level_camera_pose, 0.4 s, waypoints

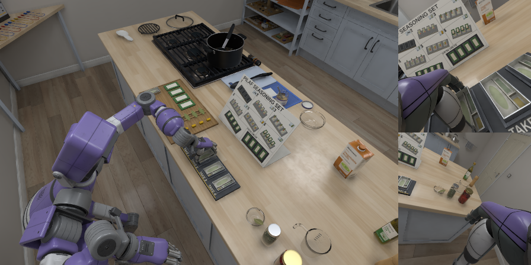R -125 783 194, 0 100 0, 100 0 0, 96, tips 15 -12 123, 21 106 124, 4 106 125, -13 107 122. L 31 1001 712, 6 100 -3, -87 3 -50, 92, tips 16 7 124, 21 -99 125, 4 -100 125, -12 -99 122. Base. Camera 1953, 0 75 66, 100 0 0
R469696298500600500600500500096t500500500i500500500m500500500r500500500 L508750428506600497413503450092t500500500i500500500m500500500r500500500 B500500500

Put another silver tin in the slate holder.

L507752428501600500413501450077t500481502i500511502m500504501r500503500
